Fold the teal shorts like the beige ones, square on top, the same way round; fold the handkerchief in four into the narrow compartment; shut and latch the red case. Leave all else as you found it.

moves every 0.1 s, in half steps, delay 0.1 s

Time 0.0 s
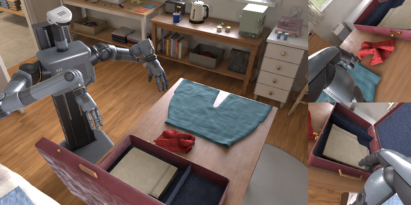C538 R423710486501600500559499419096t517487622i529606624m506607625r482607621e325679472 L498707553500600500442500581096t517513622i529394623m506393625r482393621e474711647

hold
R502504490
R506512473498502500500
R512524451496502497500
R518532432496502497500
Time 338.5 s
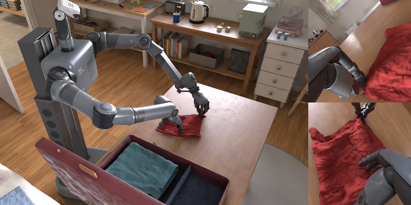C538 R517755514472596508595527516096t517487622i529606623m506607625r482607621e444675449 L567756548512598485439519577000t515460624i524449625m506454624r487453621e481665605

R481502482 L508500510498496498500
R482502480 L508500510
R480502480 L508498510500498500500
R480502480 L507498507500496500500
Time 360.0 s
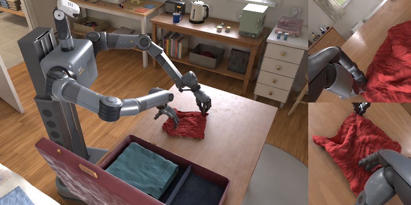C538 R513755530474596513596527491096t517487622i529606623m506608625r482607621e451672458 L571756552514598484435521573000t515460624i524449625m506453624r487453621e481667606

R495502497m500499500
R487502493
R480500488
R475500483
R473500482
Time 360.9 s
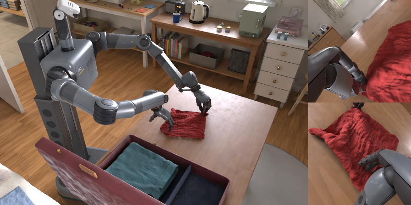C538 R504755525474596513596527491096t517487622i529606623m506607624r482607621e446670450 L571756552514598484435521573000t515460624i524449625m506453624r487453621e481667606

R473500484
R473500482
R475500483
R475500485
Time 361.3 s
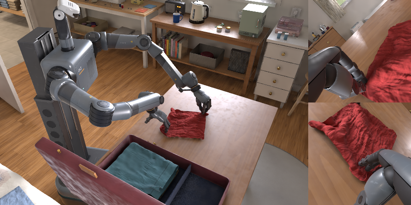C538 R498755521474596513596527491096t517487622i529606623m506607624r482607621e443669445 L571756552514598484435521573000t515460624i524449625m506453624r487453621e481667606

R473500484
R473500484
R475500485
R475500485
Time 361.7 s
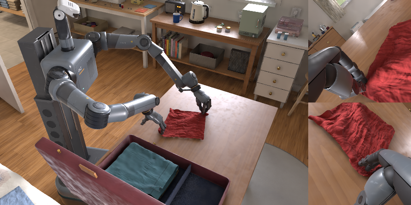C538 R493755518474596513596527491096t517487622i529606623m506607624r482607621e440668442 L571756552514598484435521573000t515460624i524449625m506453624r487453621e481667606

R475500485
R478500485
R486500491
R493502494
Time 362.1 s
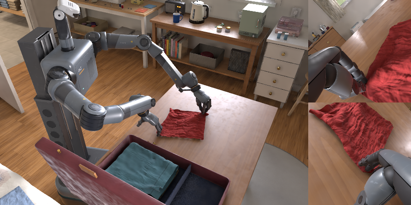C538 R487755515474596513596527491096t517487622i529606623m506607624r482607621e436666438 L571756552514598484435521573000t515460624i524449625m506453624r487453621e481667606

hold
R498500500
hold
hold
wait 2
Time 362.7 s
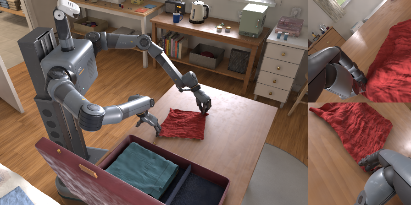C538 R487755514474596513596527491096t517487622i529606623m506607625r482607621e436666438 L571756552514598485435521573000t515460624i524449625m506453624r487453621e481667606

hold
hold
hold
hold
hold
hold
hold
hold
hold
hold
hold
hold
Rm500500501
hold
hold
R500502500
hold
hold
Rm500501499
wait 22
Rm500501501
hold
hold
hold
hold
Rm500501499
hold
hold
hold
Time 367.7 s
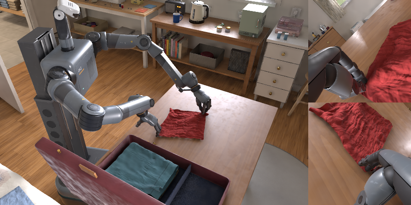C538 R487755514474596513596527491096t517487622i529606623m506607625r482607621e436666438 L571756552514598485435521573000t515460624i524449625m506453624r487453621e481667606

Rm500501500
hold
hold
hold
Rm500501500
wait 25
Rm500500501
hold
hold
hold
hold
Rm500501499
hold
hold
hold
hold
hold
R495500497
R489500494
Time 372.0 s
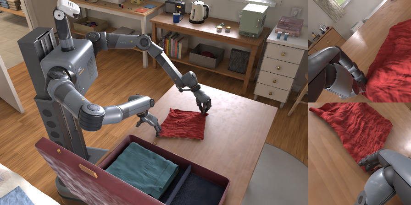C538 R487755514474596513596527491096t517487622i529606623m506607624r482607621e436666438 L571756552514598485435521573000t515460624i524449625m506453624r487453621e481667606

R486500491
R486500491
R491500494m500499500
hold
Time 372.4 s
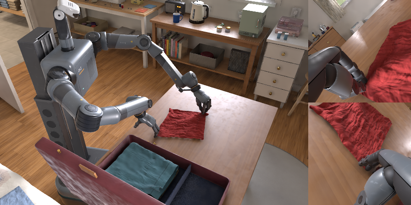C538 R484755513474596513596527491096t517487622i529606623m506608624r482607621e434666436 L571756552514598485435521573000t515460624i524449625m506453624r487453621e481667606

Rm500498501
hold
hold
L498500498502500502500
L496502497503500505500
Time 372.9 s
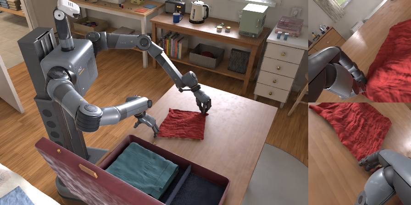C538 R484755513474596513596527491096t517487622i529606623m506607625r482607621e434666436 L571756552514598485435521573000t515460624i524449625m506453624r487453621e481667606

L493504494503500507500e502498488
L489506492504500509500e503500486
Rm500501499 L491506492506500509500e502500482
L491506492506500509500e500496478
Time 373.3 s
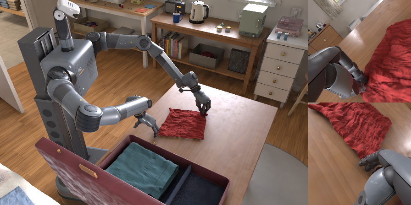C538 R484755513474596513596527491096t517487622i529606623m506606625r482607621e433666436 L570757551509599487434516573000t515460624i524449625m506453624r487453621e481667604

L489506492504502509500e501496476
L491504492504502509500e498500481
L493504494504500509500e499504484
L495504497503500507500e500506492
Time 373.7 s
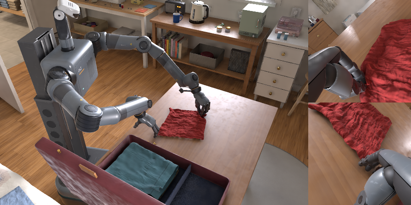C538 R484755512474596513596528491096t517487622i529606623m506607624r482607621e434666436 L568758549502600491434508574000t515460624i524449625m506453624r487453621e481667598

L496502499502500502500e502504500
hold
hold
L500502500
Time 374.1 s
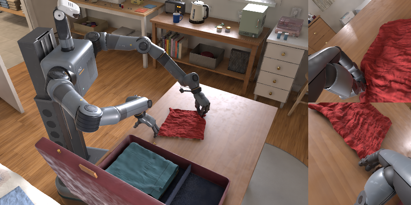C538 R484755513474596513596528491096t517487622i529606623m506607624r482607621e434666436 L567758549500600493433505574000t515460623i524449625m506453624r487453621e481667598

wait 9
R500496500498500498500 L502502500
R500490500499502496500 L505502503
R502482500497502495500 L509502506
R502478498497502493500 L511502508500500498500e499518506
